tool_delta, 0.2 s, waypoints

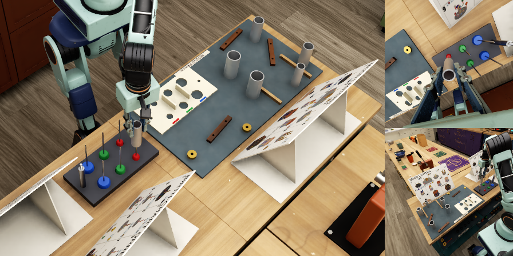R -31 1368 981, 0 100 0, -85 0 -52, 27. Base. Camera 1539, 7 81 58, 100 -9 0

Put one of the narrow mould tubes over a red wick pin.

R499499539500500500494 B500500500
